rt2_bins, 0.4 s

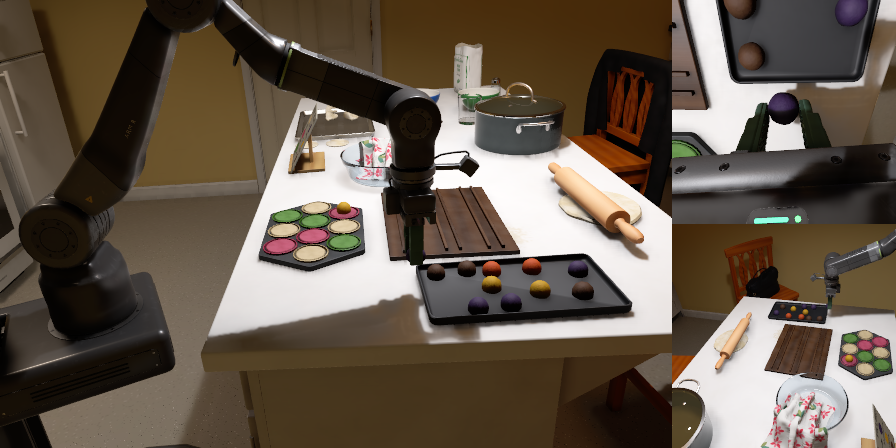R 567 -282 79, 0 0 -100, -34 -94 0, 31. Base. Camera 151 -953 503, 35 84 -42, 91 -42 -7

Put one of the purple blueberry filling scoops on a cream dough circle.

0 105 196 142 128 128 128 185 128 128 128
